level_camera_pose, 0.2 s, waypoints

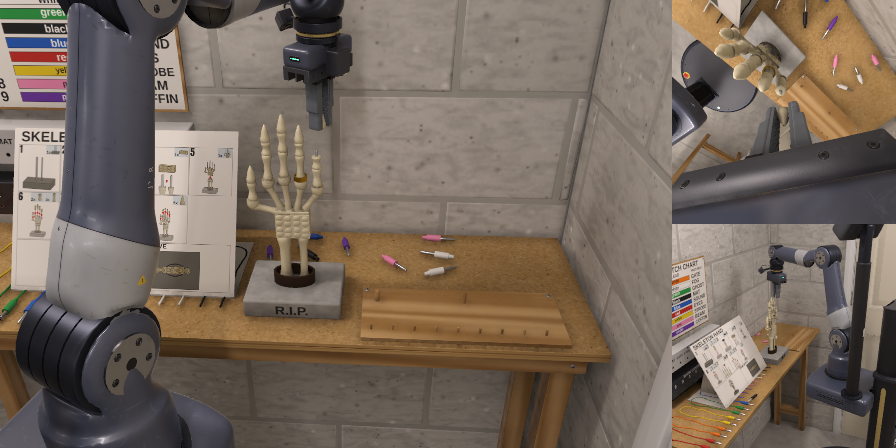R -27 332 897, 0 100 1, 57 -1 82, 14. Base. Camera 674, 0 50 87, 100 1 0
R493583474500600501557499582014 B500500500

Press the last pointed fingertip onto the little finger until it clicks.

R491583475500600501556499583000 B500499500
